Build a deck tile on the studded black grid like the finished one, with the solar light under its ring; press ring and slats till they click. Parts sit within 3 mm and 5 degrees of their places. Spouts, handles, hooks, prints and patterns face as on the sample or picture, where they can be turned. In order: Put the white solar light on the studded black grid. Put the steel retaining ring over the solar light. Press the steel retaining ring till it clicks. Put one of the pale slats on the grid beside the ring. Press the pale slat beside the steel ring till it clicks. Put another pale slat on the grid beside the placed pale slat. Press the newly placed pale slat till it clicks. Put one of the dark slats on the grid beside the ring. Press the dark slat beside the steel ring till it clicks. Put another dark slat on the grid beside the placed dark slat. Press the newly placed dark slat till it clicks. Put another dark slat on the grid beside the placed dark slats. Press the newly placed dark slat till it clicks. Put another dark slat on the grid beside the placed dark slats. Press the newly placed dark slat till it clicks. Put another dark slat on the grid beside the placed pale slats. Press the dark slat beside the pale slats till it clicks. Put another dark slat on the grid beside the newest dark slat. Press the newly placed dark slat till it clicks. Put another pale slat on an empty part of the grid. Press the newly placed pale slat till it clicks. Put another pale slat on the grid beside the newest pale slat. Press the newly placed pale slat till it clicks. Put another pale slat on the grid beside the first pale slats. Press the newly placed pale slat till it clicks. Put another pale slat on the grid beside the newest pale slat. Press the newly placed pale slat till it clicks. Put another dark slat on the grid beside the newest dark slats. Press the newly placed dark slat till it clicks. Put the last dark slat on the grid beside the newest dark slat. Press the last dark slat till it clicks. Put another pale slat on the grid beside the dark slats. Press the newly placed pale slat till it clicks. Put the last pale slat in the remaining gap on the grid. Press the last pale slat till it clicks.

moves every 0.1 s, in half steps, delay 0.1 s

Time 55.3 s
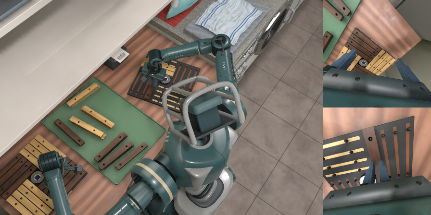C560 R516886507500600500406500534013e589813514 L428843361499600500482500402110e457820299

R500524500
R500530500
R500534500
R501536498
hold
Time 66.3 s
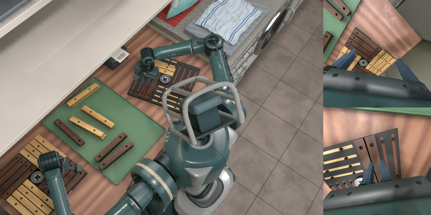C560 R507881504500600500407500536023e581813513 L428843361499600500482500402110e457820299

R455498403500512500500
R454500400500512500500
R455500401500512500500e426490476
R456500397498512499500
R455500398499510502500
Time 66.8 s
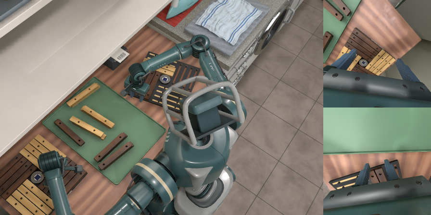C560 R495880479500600500411500546040e565811509 L428843361499600500482500402110e457820299

R455500401499512502500
R455502401500512500500
R455502398500512500500
R455500401500512500500
R455500401497512501500
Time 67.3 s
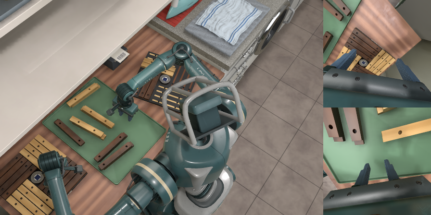C560 R484880452500600501417500555040e544811498 L428843361499600500482500402110e457820299

R455500401497510501500
R455500401499510502500
R456500404502512501500
R460502410500510500500
R471504432500508500500
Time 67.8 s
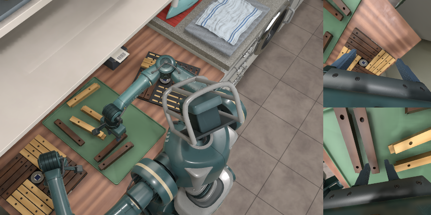C560 R472880426500600500423500564040e527812480 L428843361499600500482500402110e457820299

R482506458
R493506483499502502500
R497504496
hold
hold
